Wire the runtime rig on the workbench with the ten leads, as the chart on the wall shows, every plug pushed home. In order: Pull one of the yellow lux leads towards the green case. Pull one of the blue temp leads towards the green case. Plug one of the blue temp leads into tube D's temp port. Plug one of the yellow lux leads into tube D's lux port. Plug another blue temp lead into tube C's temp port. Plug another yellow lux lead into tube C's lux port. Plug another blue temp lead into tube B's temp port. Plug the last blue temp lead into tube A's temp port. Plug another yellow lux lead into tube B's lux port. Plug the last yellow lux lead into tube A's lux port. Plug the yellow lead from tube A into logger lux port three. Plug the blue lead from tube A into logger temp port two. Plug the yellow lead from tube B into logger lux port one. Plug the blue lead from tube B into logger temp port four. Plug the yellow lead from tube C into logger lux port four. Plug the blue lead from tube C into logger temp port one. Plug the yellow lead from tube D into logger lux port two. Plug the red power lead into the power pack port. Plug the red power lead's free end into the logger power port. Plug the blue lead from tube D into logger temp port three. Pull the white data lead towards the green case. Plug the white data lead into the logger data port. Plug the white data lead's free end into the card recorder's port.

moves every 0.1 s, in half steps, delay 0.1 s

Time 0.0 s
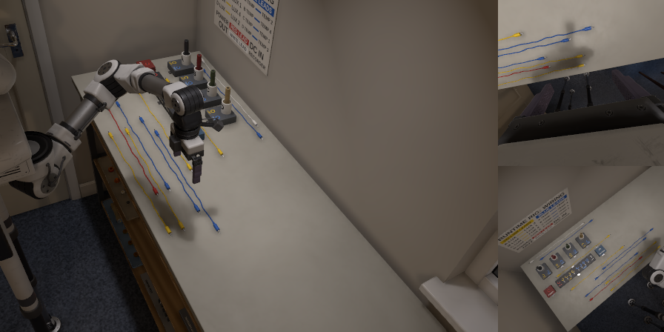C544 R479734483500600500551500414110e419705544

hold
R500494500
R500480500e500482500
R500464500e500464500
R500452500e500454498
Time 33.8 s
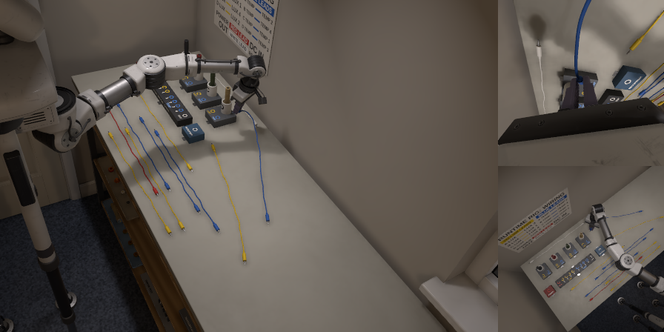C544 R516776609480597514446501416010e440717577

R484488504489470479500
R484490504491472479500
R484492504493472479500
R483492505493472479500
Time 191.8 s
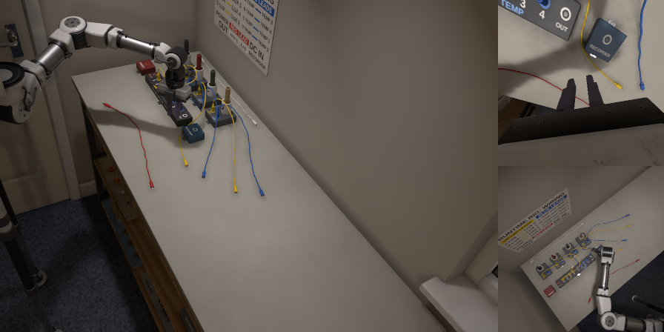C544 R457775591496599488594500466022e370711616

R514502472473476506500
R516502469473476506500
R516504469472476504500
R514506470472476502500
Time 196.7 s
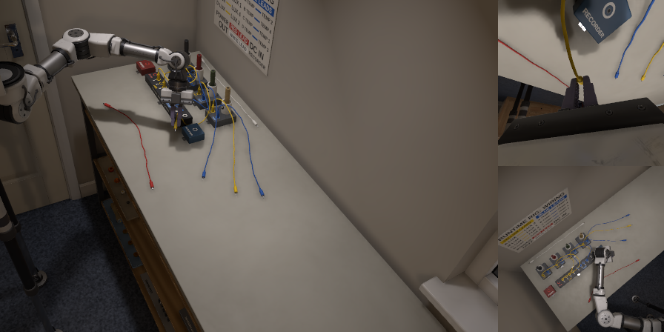C544 R460775580498590457600500495010e370721618

R475496548528526496500e484462500
R475496548528526496500e482466501
R477498548529524493500
R477498548529524491500
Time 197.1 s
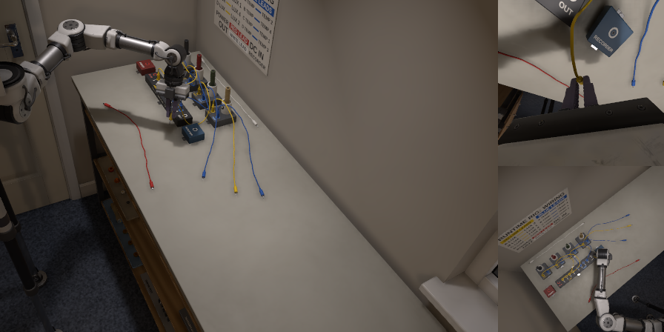C544 R454774591495597478597500476010e367713618

R475500548527524492500
R475500548527524490500
R477502550526524488500e456480505
R477502550524526488500e452478503
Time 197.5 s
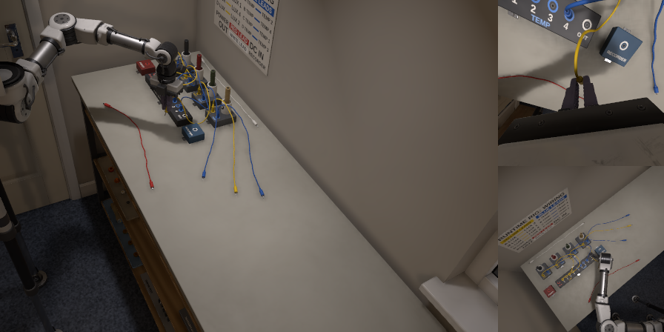C544 R449774602500600500591500459010e360709619

R475502550524526488500
R476502552524524484500
R476502552524524482500
R476502554524524482500
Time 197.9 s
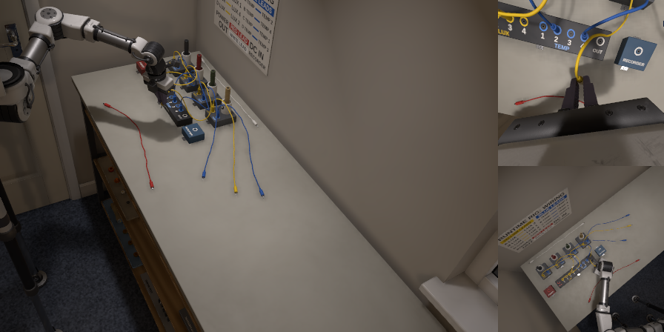C544 R444774613512598517581500442010e348706620

R478502556522524483500e429504501
R479504560519524481500e425508497
R477504564519524479500e422520496
R478504570519526479500e420532494
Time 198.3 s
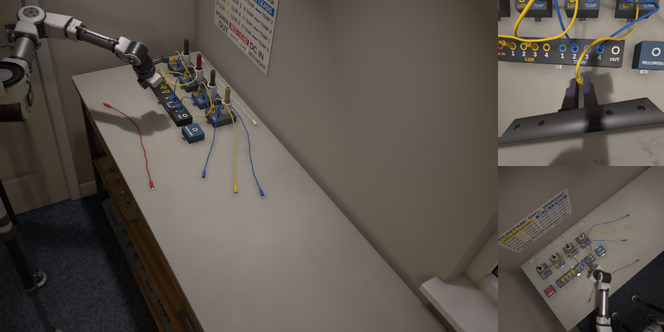C544 R439775625530591529569500428010e333707620

R481504576519526477500e426536491
R491508588517524477500e438540491
R504510592515520479500e463542496
R526518575508512487500e505536505
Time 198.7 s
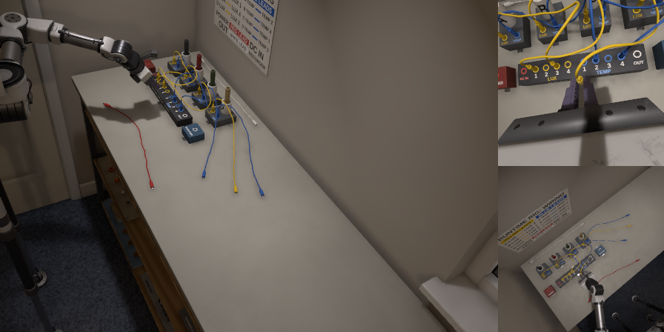C544 R436776642550580532554500416011e317715619

R544524552
R538528526
R520526509
R504516501
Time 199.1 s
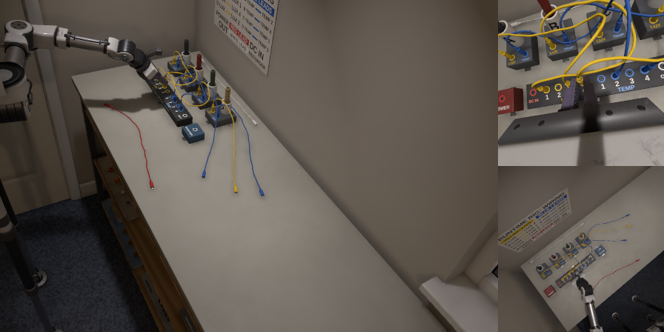C544 R443781654556576532549500413011e321722620

hold
hold
hold
R502506500
R502512502
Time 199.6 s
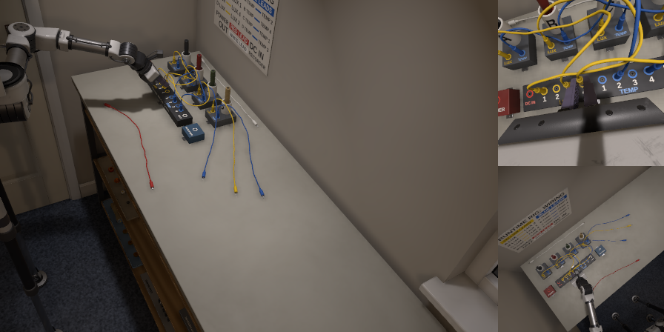C544 R443783654556576532550500413011e322723621

R502514502
R500510500
R500508500
R500508500
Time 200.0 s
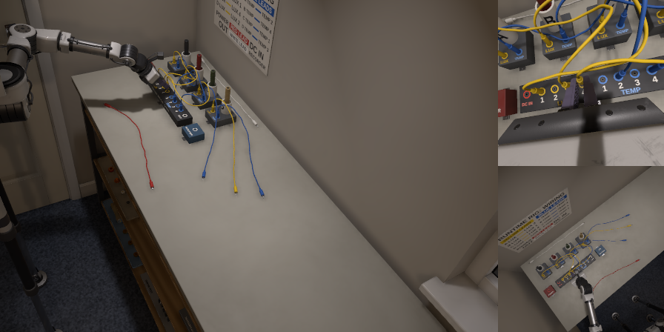C544 R444786655556576532550500413011e322725621

R500508500
R500510500
hold
hold
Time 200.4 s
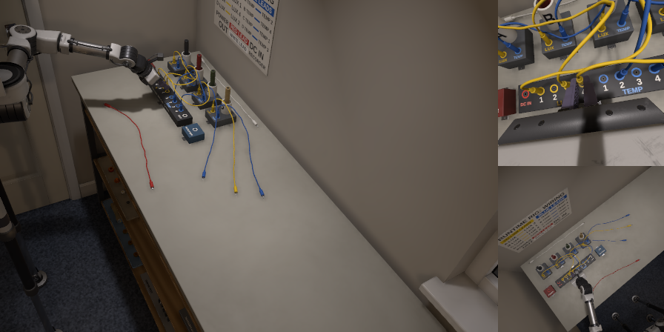C544 R443787655556576533550500413011e322726621

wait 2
R500514500498500500500
R500524498
R500528498e504508501
R500530498
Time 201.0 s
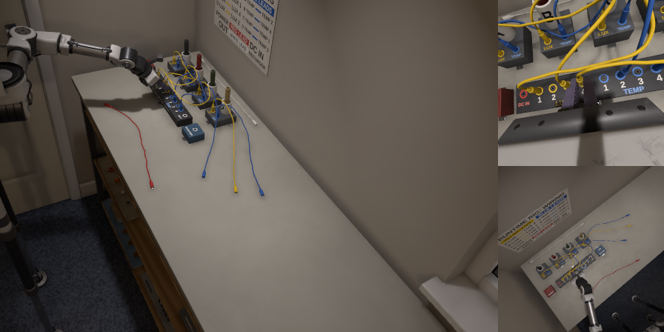C544 R443788655557576533550500413011e322727621

hold
hold
R500514498
R500508498
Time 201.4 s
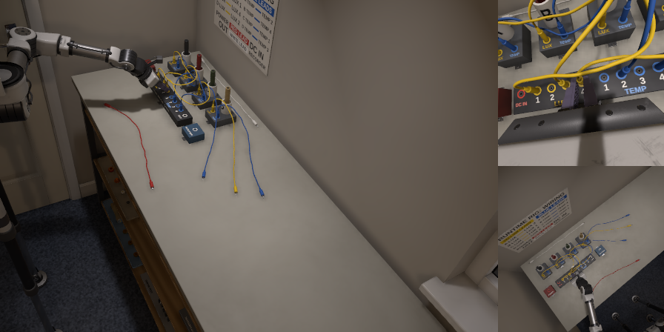C544 R443790655558575533550500413011e322728621

R500504498
R502500500496500503500
hold
hold
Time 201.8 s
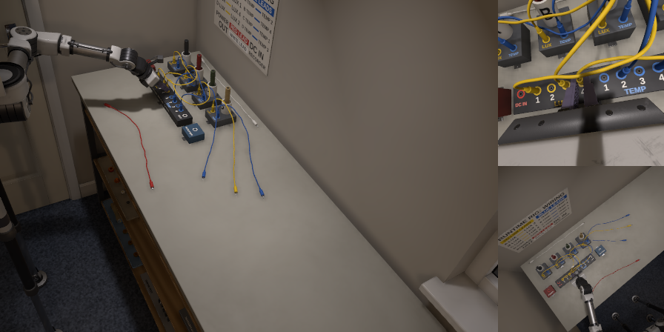C544 R443790655557576532550499413011e322727621

R500500498500500500511
hold
hold
hold
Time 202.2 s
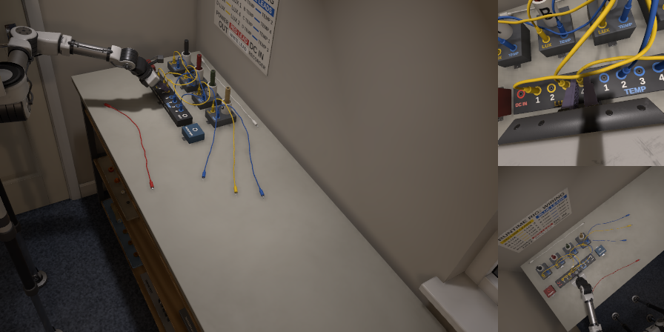C544 R443790655556576532550499413011e322727621

hold
hold
hold
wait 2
R489484494
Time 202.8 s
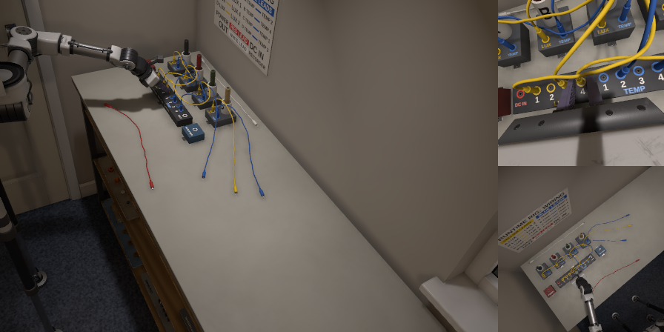C544 R443790655556576532550499413022e322727621

R473464484
R454446475e451458485
R448440462498500502500
R476454437495494509500
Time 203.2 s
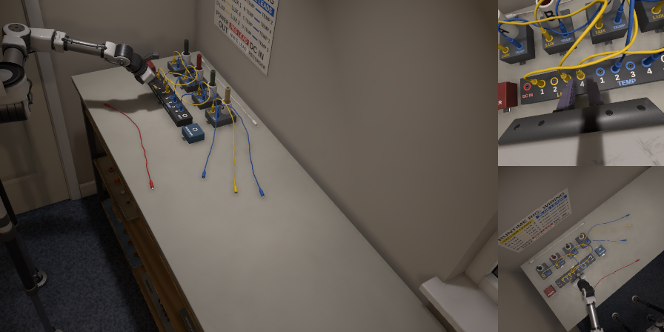C544 R438783651556576532550499413022e316722619

R514476417490488516500
R535490414485484523500e577458514
R542496419482482525500e595454514
R541496425480480525500
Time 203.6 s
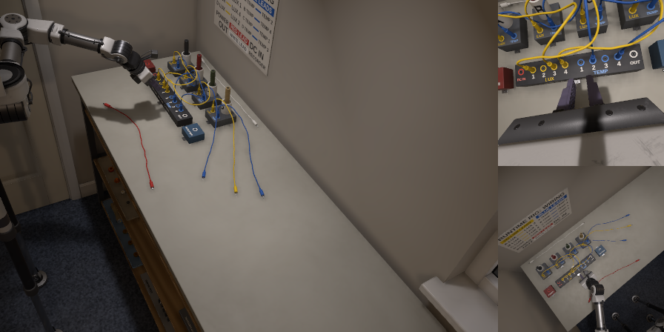C544 R438776636546584531556499417022e321713619

R538498431480480525500
R537498440479482523500
R538498442479482521500e590490496
R536498444477480522500e588494493
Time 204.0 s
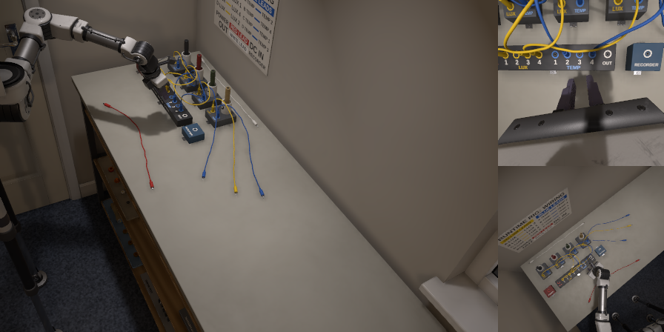C544 R446775621525594522568499427022e342708621

R534498446477480522500e583500489
R535500448477480520500e577508488
R535500450476480518500e573514487
R533500450474482518500e569518485
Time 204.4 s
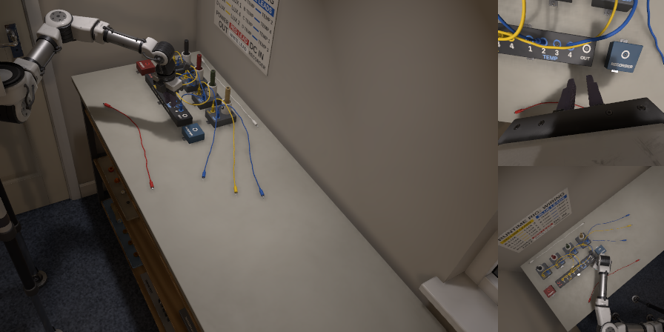C544 R453775609507599508579500438022e360708618

R533500450474482518500e564522484
R535500450474480516500e560524483
R535500450472480514500e554522482
R533502450472480512500
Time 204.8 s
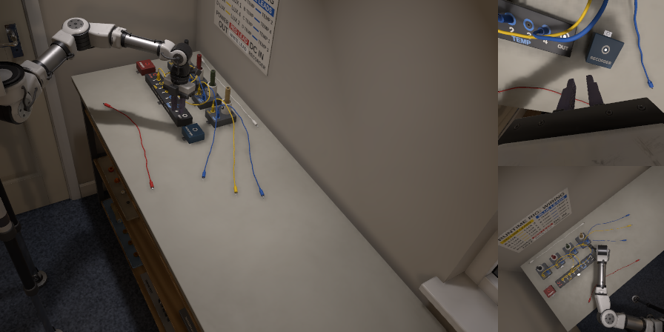C544 R461775598494599489587500450022e374712615

R533502452472482512500
R533504450472482512500
R535504450471480510500
R537504448471480509500e535528480
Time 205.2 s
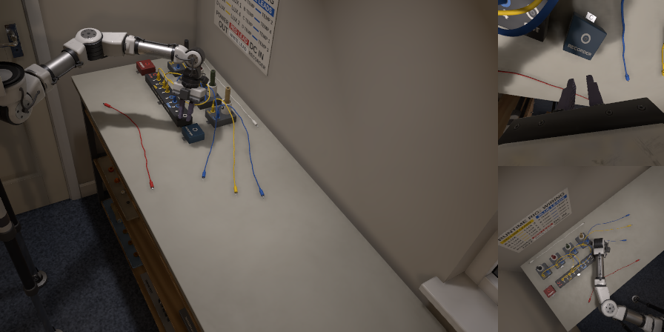C544 R468775587487593467593500463022e385719611

R536506446471480509500
R538508444471480507500
R542512441468480505500
R543516437468480505500
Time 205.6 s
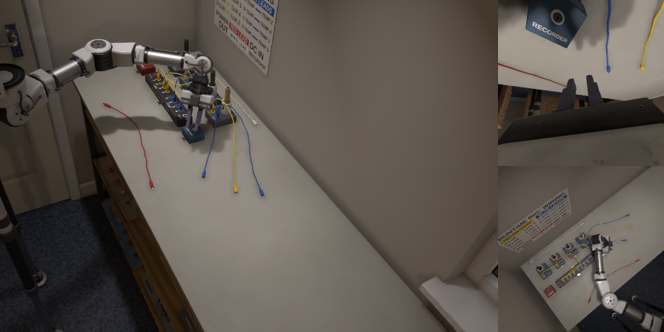C544 R476776575488583445598500478022e392726607

R544522432470482505500e527546476
R545534426474484502500e526546474
R543546425480486501500e528548471
R530552443488492500500e521542477
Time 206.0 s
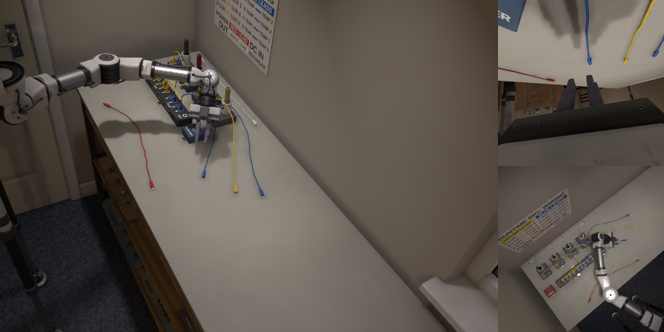C544 R486781560494568427600500491022e399736601

R515546467
R506528485
hold
hold
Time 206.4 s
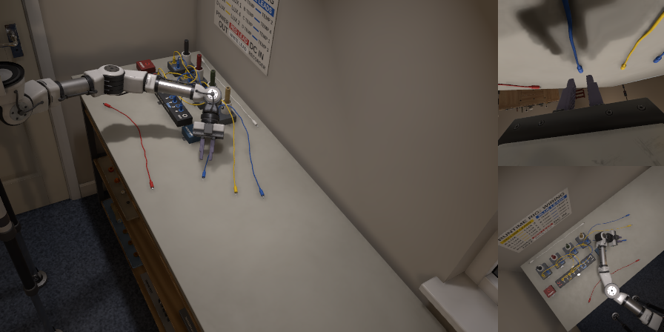C544 R490790551496564423600500495022e402743597

hold
hold
R496514476500502500500
R495528454
R495534454500502502500
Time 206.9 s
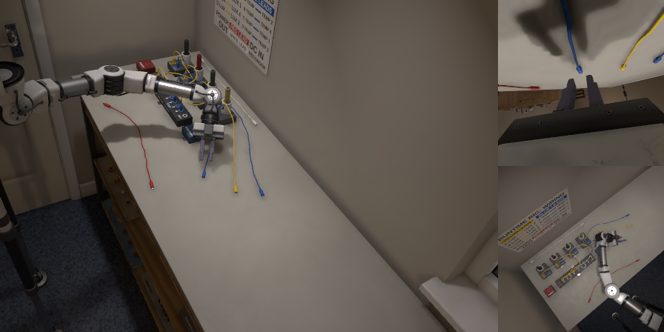C544 R490791550496564424600500494022e402744597

R497530468500502500500
R499524480
R498518490
R500510498
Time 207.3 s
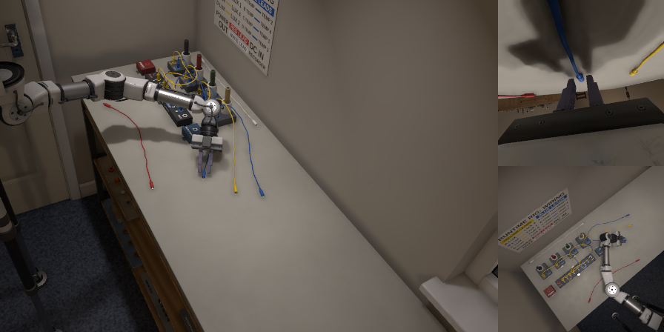C544 R489798542495564424600500493022e402748595

hold
R500502500
hold
R500502500500500500479
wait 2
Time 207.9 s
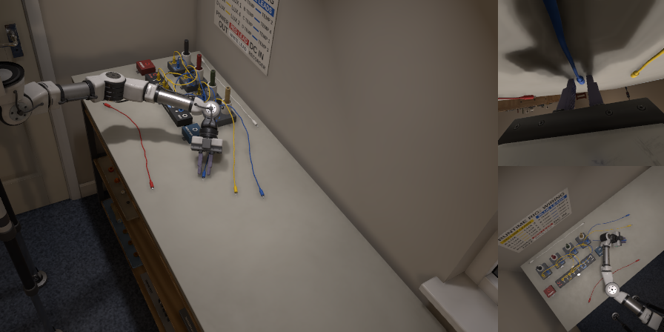C544 R489799542495564423600500493022e402748595

hold
hold
hold
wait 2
R500480502e501484506
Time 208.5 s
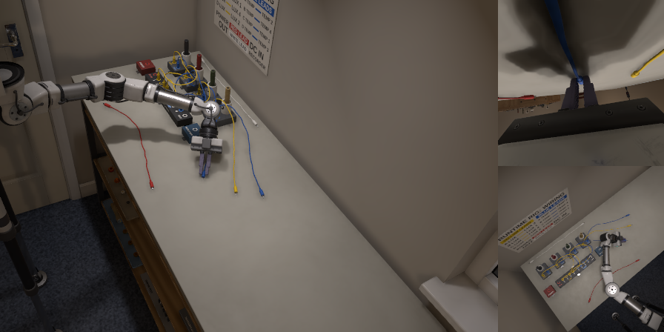C544 R489799542495564423600500493011e402749595

R497456509502500500500e496468515
R486432524508504499500e490452524
R474422540514510500500
R466430556522516499500
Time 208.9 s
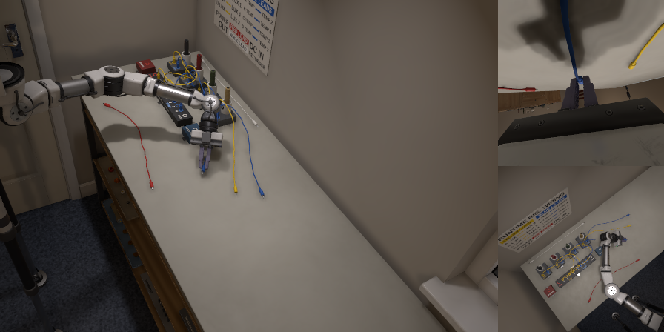C544 R487791544494566425600500492011e401742598

R461448565528518498500
R460462567532520495500e479436523
R461472565531520493500e479440519
R463480560531520493500e472450518
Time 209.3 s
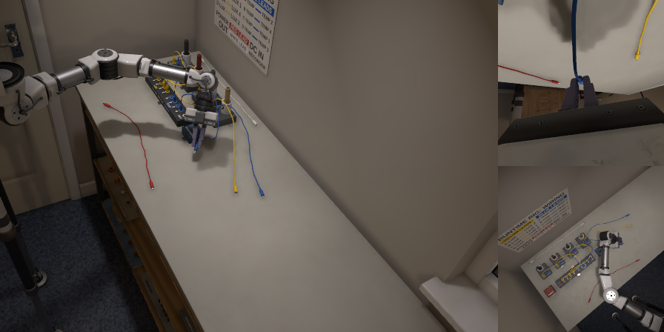C544 R480778557488580441598500479011e397729604

R464486558529520491500e470456519
R466492558529520491500
R468494555529520491500
R468494555531518489500
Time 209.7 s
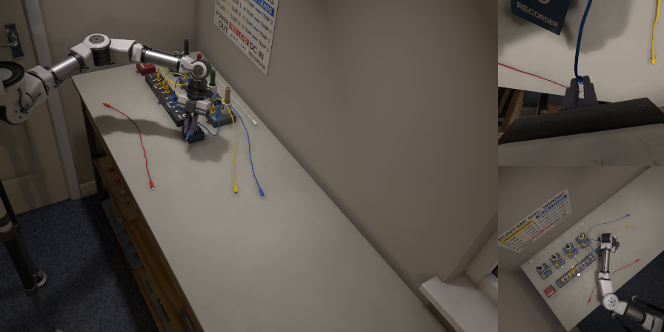C544 R472775570486592462594500465011e390719608

R468494555530518487500e456464519
R468496554528520486500e454462517
R468498554526520486500e450468518
R468500554526520484500e446470518
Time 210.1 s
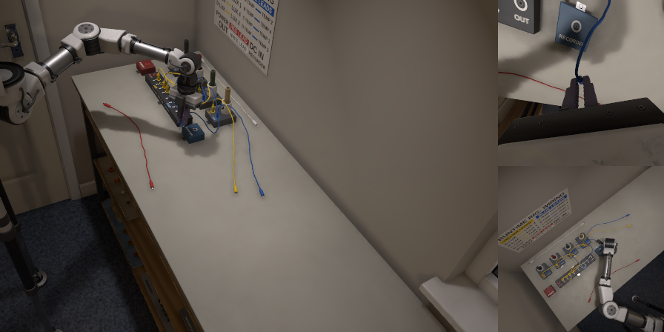C544 R465774582492599485587500451011e381712612

R468502554526520484500
R468502554526518482500
R470502555526518482500
R468502557523520480500
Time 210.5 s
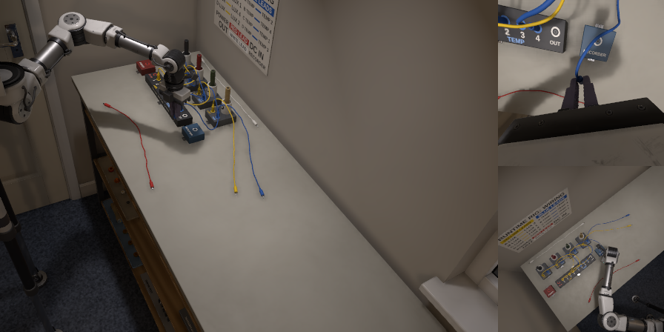C544 R458774594504600505579500439011e369706616

R468502557523520480500e423486514
R467502560523518478500e423488510
R467502562521518479500e418496508
R468504568521520477500
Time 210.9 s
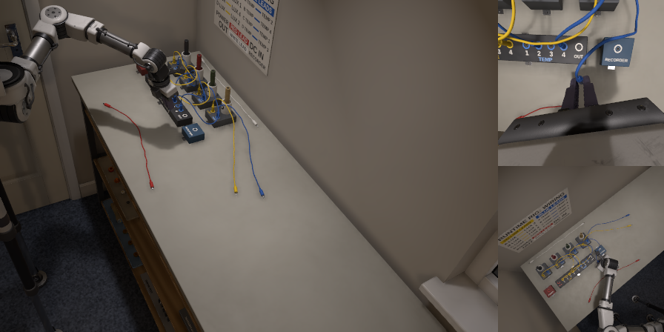C544 R451775607521596521570500428011e352704619

R469506572521520477500
R467506578518518475500e405524500
R471506585518518475500e406528496
R482508594515518477500e424536495
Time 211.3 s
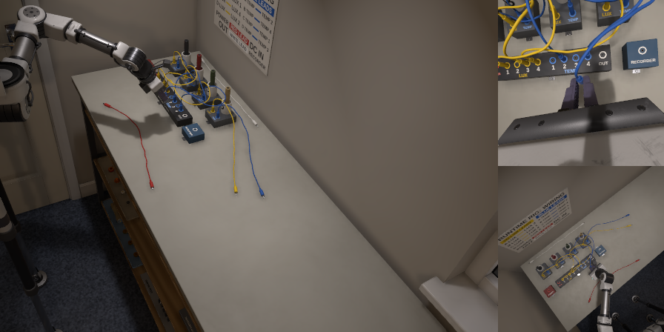C544 R444776623541586529558500419011e332707620

R499510597511514482500e453540499
R522518578508508489500e501536506
R540526549503502495500e536528511
R536528523e534522509
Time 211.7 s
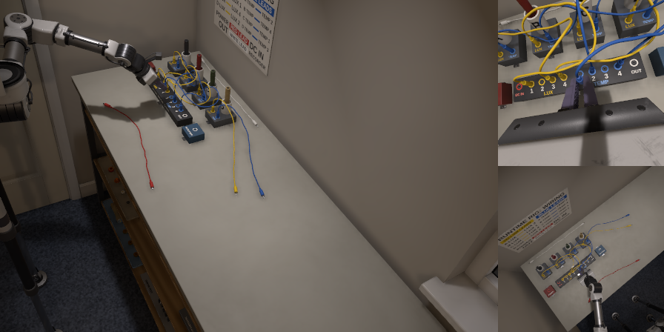C544 R444778642555577532549500413011e323715620

R517524507e521514505
R504514501
hold
hold
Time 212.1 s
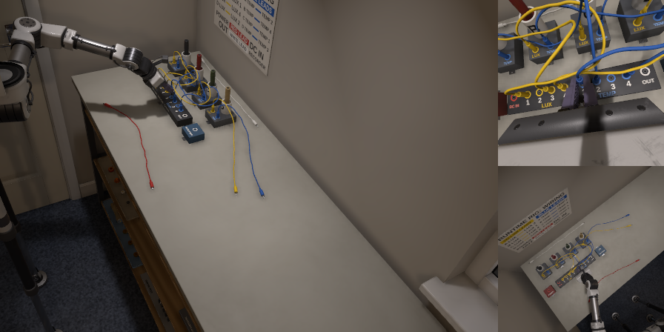C544 R449783645556577532549500413011e328718621

hold
R500506500
R500514502
R500514502
R500510500500500498500
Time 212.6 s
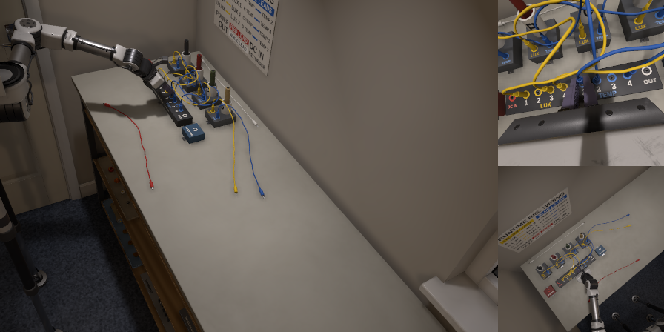C544 R449785645556577532550500413011e328719621

R500508500
R500508500
R500508500
R500512500
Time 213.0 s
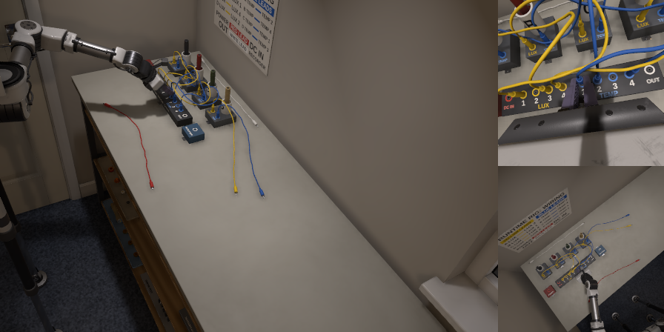C544 R449786645556576532550500413011e327721621

hold
hold
R502506500
hold
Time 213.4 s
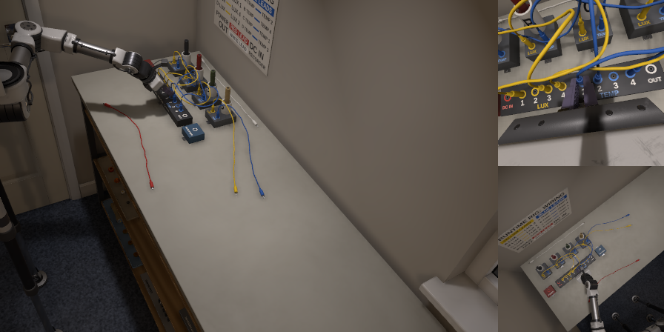C544 R449787645556576532550500413011e327722621

R502508500
R502514500498500502500
R502524500496500503500
R500526498
R500532498
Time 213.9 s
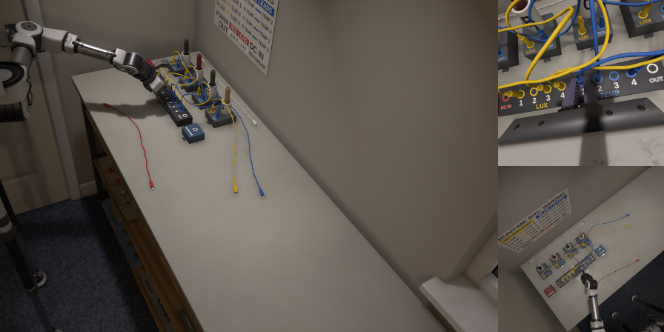C544 R449788645556577532550500413011e328722622

hold
hold
R500516498
R500510498
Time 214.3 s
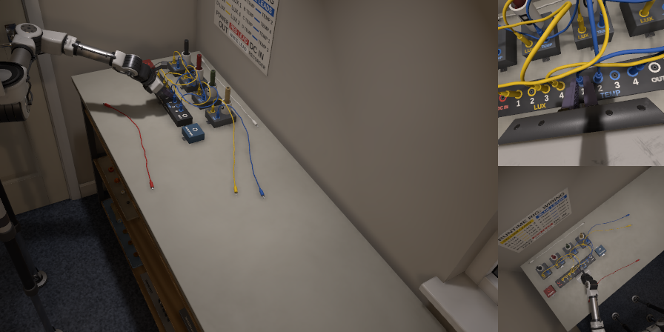C544 R449790645557576532550499413011e327724622

R502506498
R502502498
Re508492501
hold
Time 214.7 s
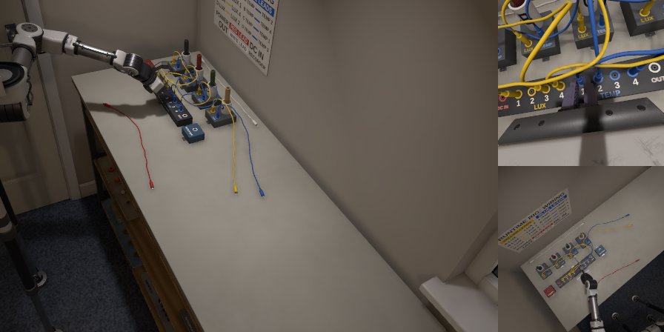C544 R449790645556577531550499413011e328724622

hold
hold
R500502498500500500511
hold
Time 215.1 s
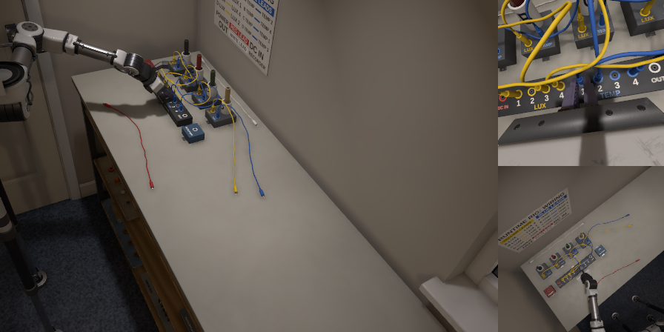C544 R449790645556577532550499413011e328723622

hold
hold
hold
hold
